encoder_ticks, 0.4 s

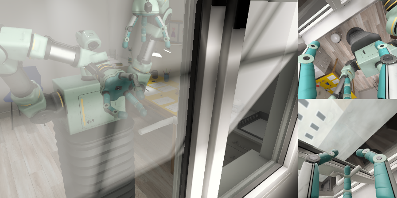R joints 149 23 -112 126 -145 93 69, 514 -72 1440, 96 -1 -28, -27 -21 -94, 52, tips 0 -35 147, 29 17 147, -29 17 147. L joints 166 17 -115 69 -97 164 -111, 291 117 1556, 0 0 -100, 0 -100 0, 142, tips 0 82 147, 71 -41 147, -71 -41 147. Torso joints 468. Camera 943 -344 1678, -74 54 -39, 59 81 1
3747,2307,779,3480,398,3101,2837,52,0,-35,147,29,17,147,-29,17,147,3939,2239,734,2835,949,3912,785,142,0,82,147,71,-41,147,-71,-41,147,468

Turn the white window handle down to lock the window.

3702,2302,756,3451,353,3081,2843,23,0,-20,147,17,9,147,-17,9,147,3938,2239,734,2835,949,3912,784,142,0,82,147,71,-41,147,-71,-41,147,468
